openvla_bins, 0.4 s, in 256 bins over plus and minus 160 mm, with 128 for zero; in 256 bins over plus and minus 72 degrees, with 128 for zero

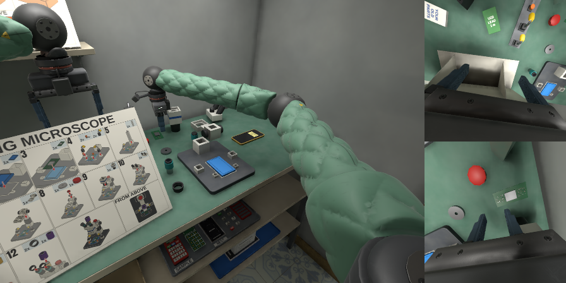R -221 -66 892, 0 86 51, -36 -48 80, 40. L -356 -57 533, -1 86 52, 82 -29 49, 110. Base. Camera 1291, 0 -85 -52

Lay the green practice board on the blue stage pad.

103 130 156 128 120 124 93 128 128 128 128 128 128 255 128 128 128
